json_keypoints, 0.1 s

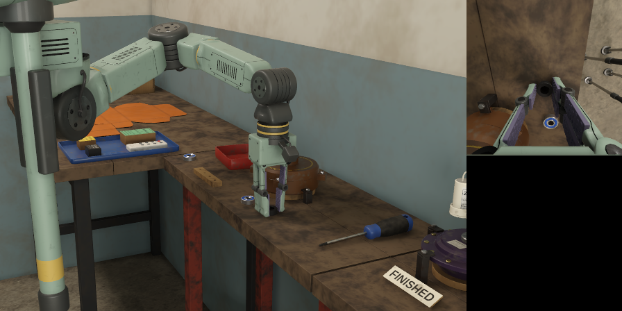R 527 -292 822, 0 0 -100, -93 36 0, 29. Base. Camera -400 -1068 1282, 69 66 -28, 69 -72 0
{"arm": {"points": [527.2, -292.7, 941.6, 549.9, -301.1, 821.6, 504.7, -283.6, 821.7]}, "base": [0.0, 0.0, 0.000]}

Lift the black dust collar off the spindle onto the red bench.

{"arm": {"points": [527.8, -292.0, 940.9, 557.9, -303.5, 820.9, 498.0, -280.2, 820.9]}}
